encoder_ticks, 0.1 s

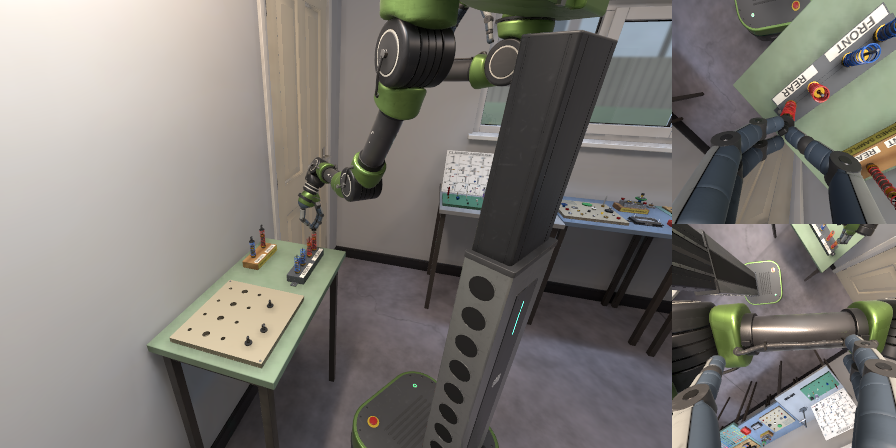R joints 3 81 130 2 110 -1, 249 -232 1642, 0 0 -100, 100 0 0, 126, tips 0 -75 146, 12 74 147, -12 74 147. L joints -17 25 63 -32 -92 -85, 602 107 972, -4 -13 -99, 20 97 -13, 0, tips 0 9 145, 12 -9 147, -12 -6 146. Torso joints 833. Base. Camera -365 775 1537, 70 -57 -43, -63 -78 2
2078,2967,3524,2069,3295,2032,126,0,-75,146,12,74,147,-12,74,147,1859,2336,2765,1682,1006,1075,0,0,9,145,12,-9,147,-12,-6,146,833,0,0,2048

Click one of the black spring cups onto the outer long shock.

2078,2967,3524,2069,3295,2032,126,0,-75,146,12,74,147,-12,74,147,1859,2337,2755,1682,1014,1081,0,0,7,144,12,-4,145,-12,-6,145,833,0,0,2048
